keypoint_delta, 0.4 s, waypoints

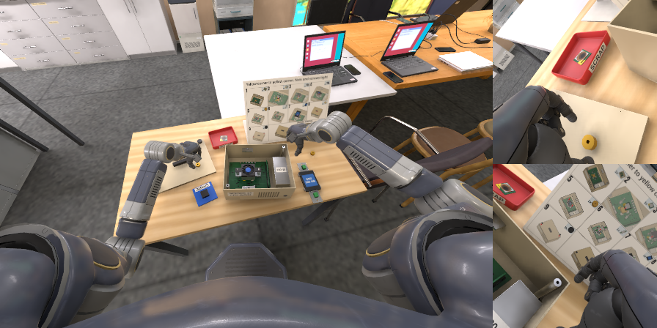R 191 534 431, 0 100 -1, -29 1 96, 43, tips 15 7 125, 15 86 125, 6 43 74, -10 41 65, -21 40 59. L -226 618 414, 0 100 0, -24 0 -97, 33, tips 15 -14 125, 15 -80 126, 6 -43 74, -10 -40 66, -21 -39 60. Base. Head -2 57. Camera 673, 0 84 54, 100 0 0

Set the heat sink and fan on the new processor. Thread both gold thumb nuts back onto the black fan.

R627580551516500503486500500t500500500i500500500m500500500r500500501l500499501 L500500500499500496501500505t500499500i500500500m500500500r500500500l500500500 B500500500 E500500
